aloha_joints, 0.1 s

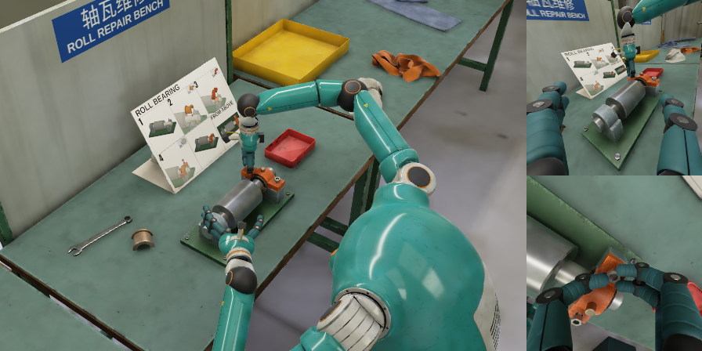R joints -51 141 73 79 -68 79 -90, 551 -337 97, 1 0 -100, 46 -89 1, 8, tips 0 -15 129, 12 10 131, -12 9 131. L joints 56 50 -29 138 37 -37 104, 458 -25 194, 50 -87 -7, -85 -47 -23, 126, tips 0 75 145, 12 -74 147, -12 -74 147. Torso joints 392. Base. Camera -19 957 1258, 28 -71 -65, -92 -39 2
[0.979, 0.872, -0.514, 2.409, 0.647, -0.640, 1.823, 1.00, 0.000, 0.075, 0.145, 0.012, -0.074, 0.147, -0.012, -0.074, 0.147, -0.886, 2.463, 1.273, 1.374, -1.179, 1.387, -1.579, 0.06, 0.000, -0.015, 0.129, 0.012, 0.010, 0.131, -0.012, 0.009, 0.131, 0.392, 0.000, 0.000, 0.000]

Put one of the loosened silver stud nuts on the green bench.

[0.978, 0.873, -0.513, 2.410, 0.647, -0.640, 1.823, 1.00, 0.000, 0.075, 0.145, 0.012, -0.074, 0.147, -0.012, -0.074, 0.147, -0.910, 2.457, 1.313, 1.379, -1.197, 1.400, -2.014, 0.00, 0.000, -0.012, 0.128, 0.012, 0.006, 0.129, -0.012, 0.006, 0.129, 0.392, 0.000, 0.000, 0.000]
